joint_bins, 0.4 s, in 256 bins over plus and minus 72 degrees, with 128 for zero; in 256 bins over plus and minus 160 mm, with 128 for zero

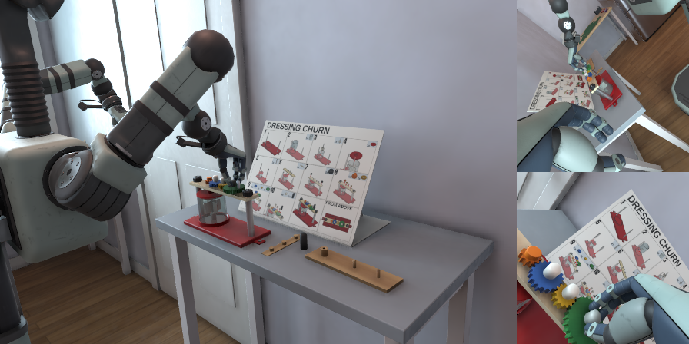R joints 138 24 60 124 63 9 7, 474 -98 154, 5 0 -100, 100 0 5, 10, tips 11 26 105, 21 49 106, 5 48 105, -9 36 47. L joints 158 57 29 83 76 -64 -148, 416 377 228, 1 0 -100, -17 99 0, 25, tips 13 -20 104, 20 -58 105, 5 -58 105, -8 -34 55. Torso joints 681. Base. Camera -184 -902 469, 66 70 -27, 72 -69 -7

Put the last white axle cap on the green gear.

132 130 129 127 129 123 126 58 128 125 128 128 132 128 128 132 128 128 128 128 128 128 128 128 128 128 128 78 128 128 128 128 128 128 128 128 128 128 128 128 128 128 128 128
